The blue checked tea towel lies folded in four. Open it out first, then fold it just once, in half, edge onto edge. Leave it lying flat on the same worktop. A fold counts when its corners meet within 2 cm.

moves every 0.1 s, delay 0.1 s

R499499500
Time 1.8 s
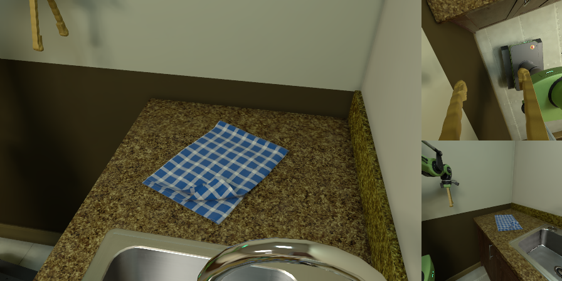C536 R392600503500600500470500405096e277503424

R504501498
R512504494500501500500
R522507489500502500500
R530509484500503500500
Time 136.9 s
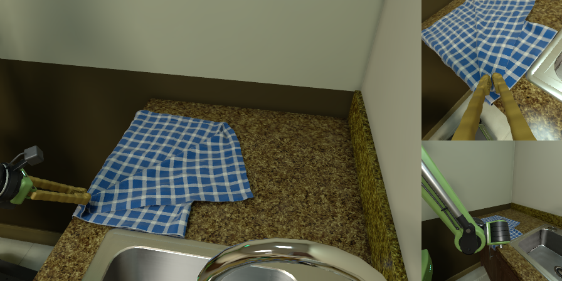C536 R433644403552569550565507424002e331495415

R536457492498500500500
R537457493499501500500
R536457493499501500500
R536457492499501500500
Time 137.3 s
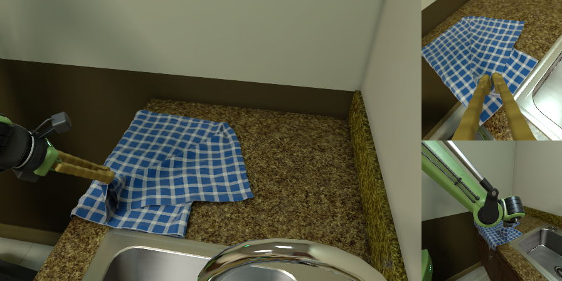C536 R449626400550572549565506424002e323492423

R537457492499501500500
R537458493499501500500
R535460493498501500500
R533461493499500500500
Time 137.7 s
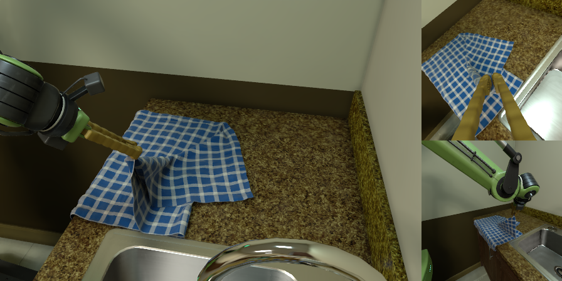C536 R465608396548574547564506424002e322492425

R530465494499500500500
R526470494499501500500
R521473496499501500500
R517478497
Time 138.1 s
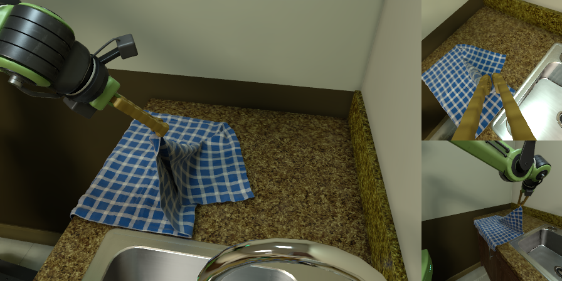C536 R478593394547576545564506423002e326492424

R514483497500500500500
R510486497
R505492499
R500496500
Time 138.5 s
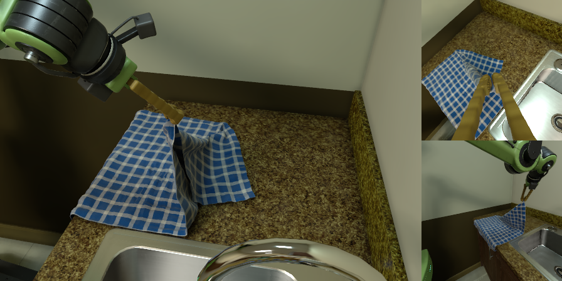C536 R484587392546576545564506423002e329493423

hold
hold
R499499500499500500500
hold
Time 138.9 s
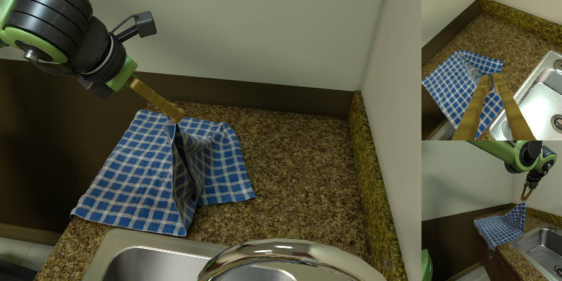C536 R484587392547576545564506423002e329493423

hold
hold
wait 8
R493492501
R487486502
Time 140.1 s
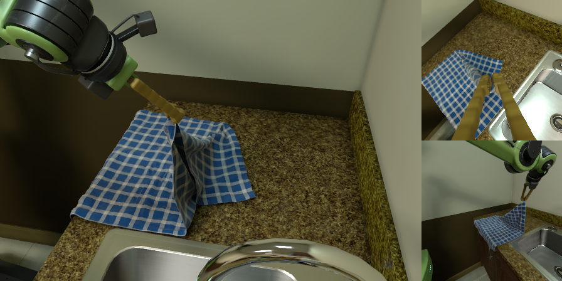C536 R484587392547577544564505423002e329493423

R484484502
R487487501
R493492501
hold
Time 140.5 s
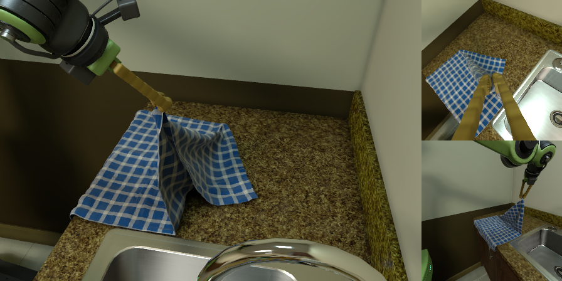C536 R479581393547577544564505423002e323491426

hold
hold
hold
hold
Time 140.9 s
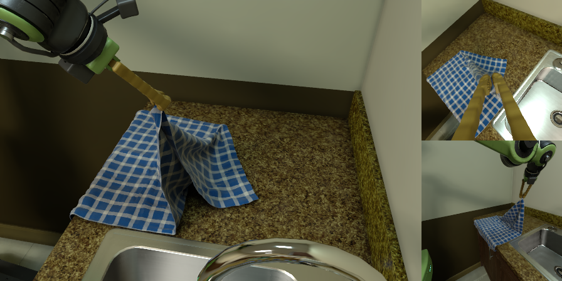C536 R479581393547577544564505423002e322491426

hold
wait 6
R491505502501500500500
R482512504501499501500
R474519505501498501500
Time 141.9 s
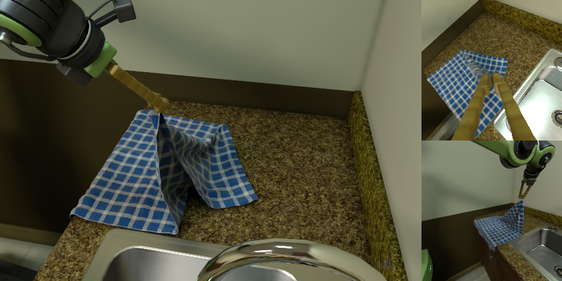C536 R476583394547576545564506423002e322491426

R470523506502498502500
R468525507502498502500
R467527507502497502500
R467528507502497502500
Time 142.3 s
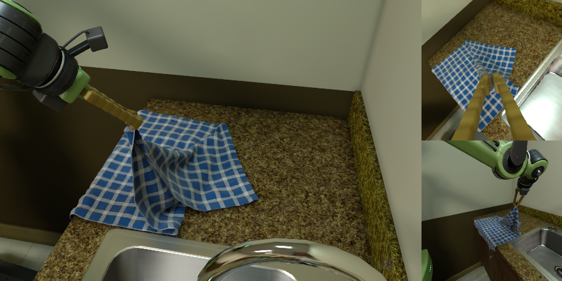C536 R464594396544576548566509425002e317490428

R468528506502498502500
R468529507502498502500
R469530507502497502500
R470530506501497503500
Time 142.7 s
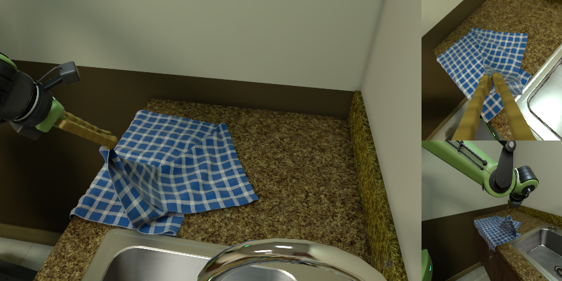C536 R450607399542575552568513428002e315490428

R469530506501497503500
R469530507502497502500
R470530506502498502500
R470530506502498502500
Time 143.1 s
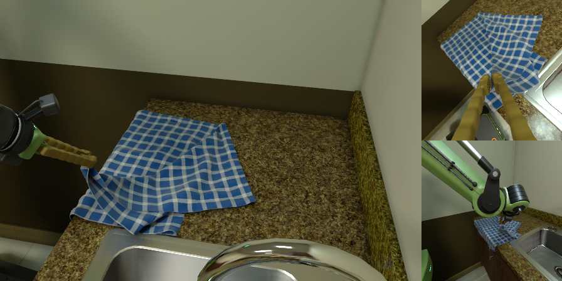C536 R437621402538574556570516431002e316490426

R470530506502497502500
R471531506502497502500
R472532506502497503500
R473532506
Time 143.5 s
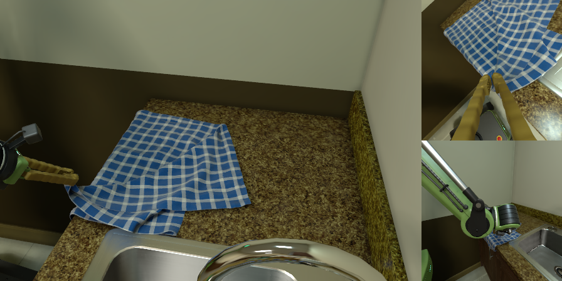C536 R425636405535572559572520433002e321492422

R476532505501498502500
R481529504501498502500
R486526502
R489521502500498501500
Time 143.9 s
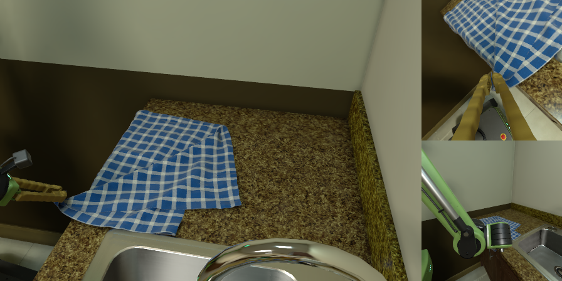C536 R415650407532572562573523435002e330495414

R491515502
R495507501
R498501501
hold
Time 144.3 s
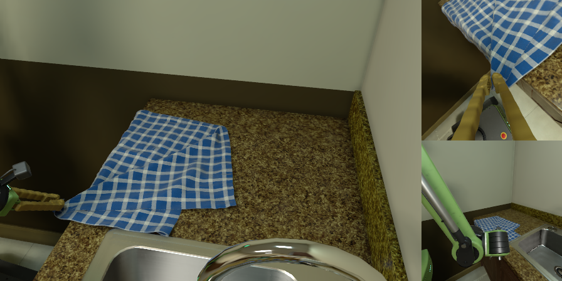C536 R413655408531572562573523436002e336498409

R499499500
hold
hold
hold
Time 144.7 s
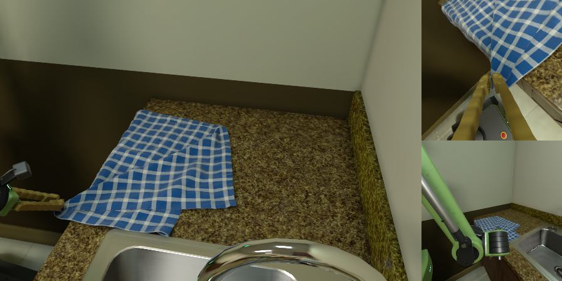C536 R413656408531572562573523436002e336498409

hold
hold
hold
hold
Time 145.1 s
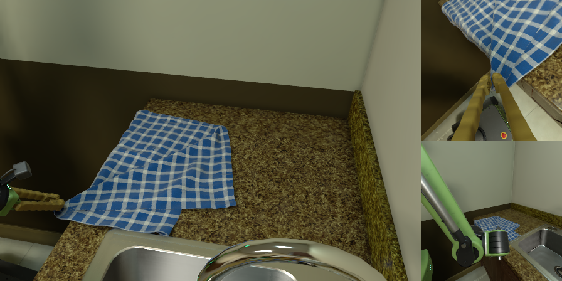C536 R413655408531572562573523436002e336498409

hold
hold
hold
hold
hold
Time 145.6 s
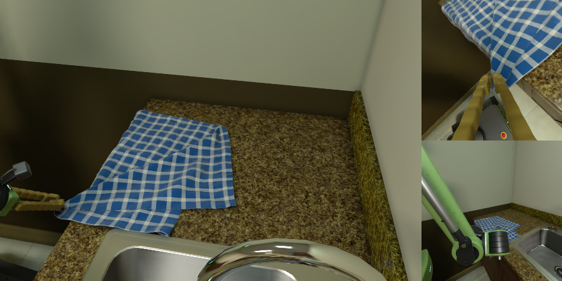C536 R413655408531572562573523436002e336498409

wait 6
R499499500500500500512
hold
hold
hold
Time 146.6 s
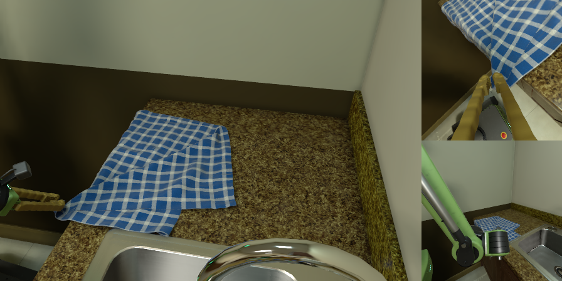C536 R413656408531572562573523436008e336498409

hold
hold
R499498500500500500514
R499497500
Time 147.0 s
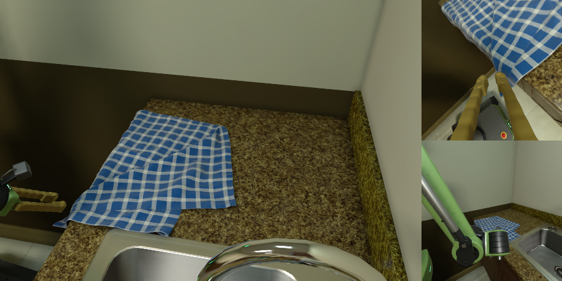C536 R413655408531572562573523436015e336498409

R498492498500500500512
R496484495
R495477492
R494473491
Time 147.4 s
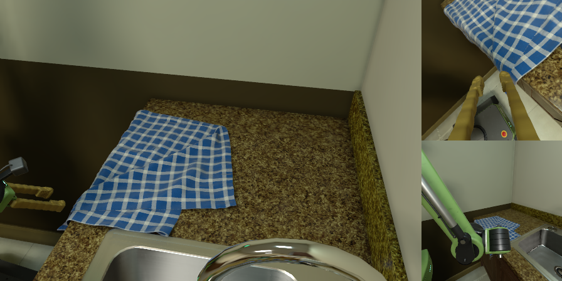C536 R412651406531572562573524436030e332497411

R494475491500500500504
R495479493
R497486495
R498493498
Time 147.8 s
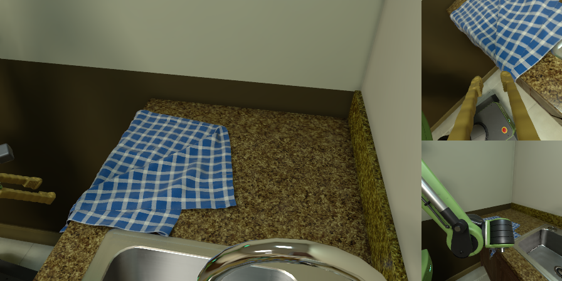C536 R410641403530572562573524436034e322493417

hold
hold
hold
hold
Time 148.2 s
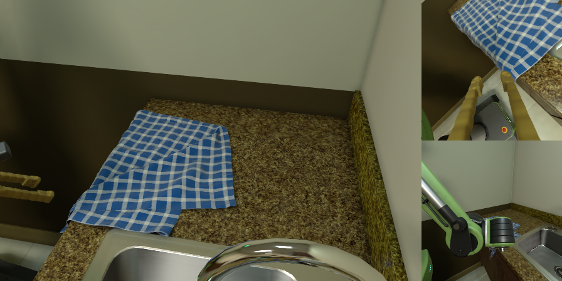C536 R410640402531572562573524436034e321492418

hold
hold
hold
hold
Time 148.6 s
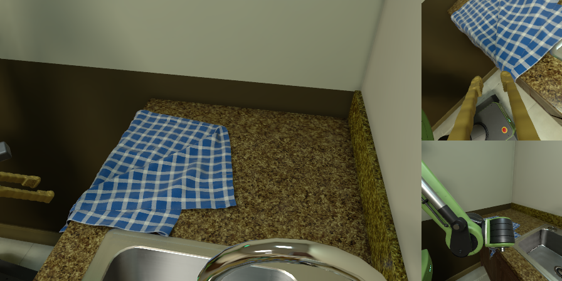C536 R410640402531572562573524436034e321492418

hold
hold
R508500503499503502504
R518502507497506506511
R527504512496509510500
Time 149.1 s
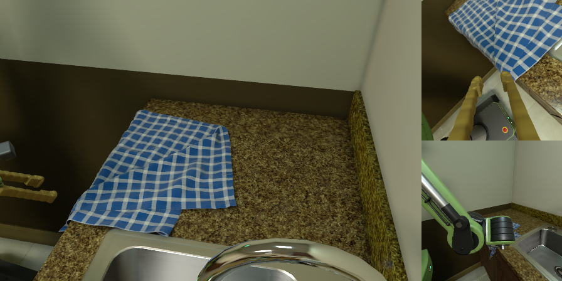C536 R413641403531574560571525434034e321492419

R534504515494511512520
R543503517493514513500
R549503520492516514515
R551502521491518514500
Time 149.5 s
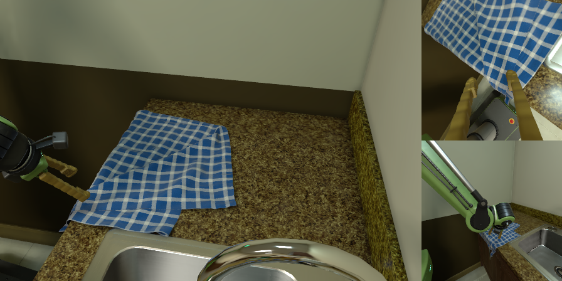C536 R430643410525584548552530420056e325492423

R552500521490519513514
R551499521490519512500
R551500521490519512514
R549503520490519512500
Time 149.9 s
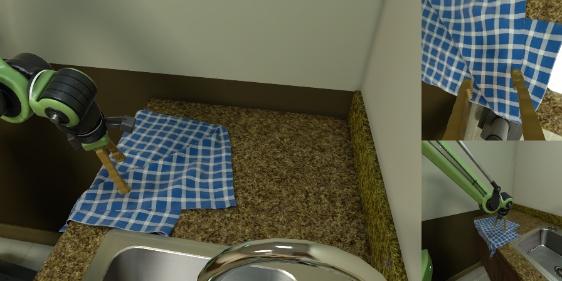C536 R452644419516595529522525406074e335494428

R545506519490518510511
R540509516491516507500
R534511514491514506507
R528511512492513505500
